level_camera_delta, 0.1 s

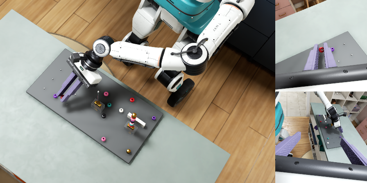R -135 957 955, 43 57 -70, -81 -10 -58, 128. L -137 1262 515, -55 72 -42, -61 0 79, 16. Camera 1344, 10 91 39, 99 -11 0

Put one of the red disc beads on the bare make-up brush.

R500500500500500500500 L528464513500501500491
